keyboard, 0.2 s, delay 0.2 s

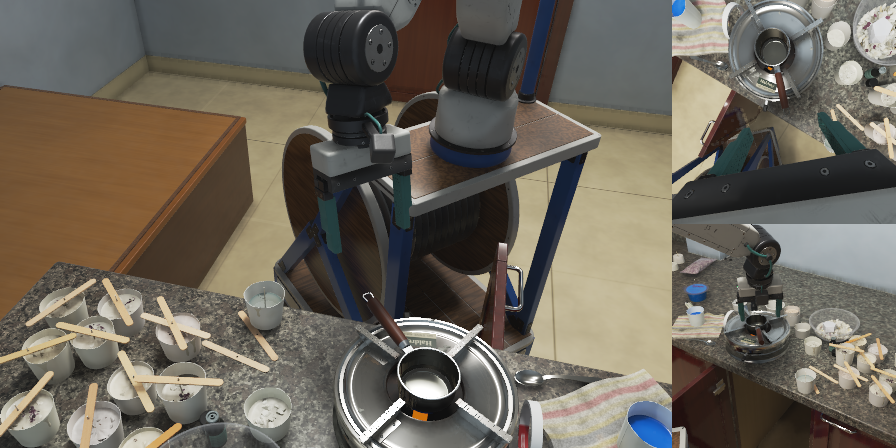R 44 457 561, 12 97 -22, -88 0 -48, 90. Camera 666, 0 62 78, 100 0 0

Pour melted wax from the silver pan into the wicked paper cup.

-
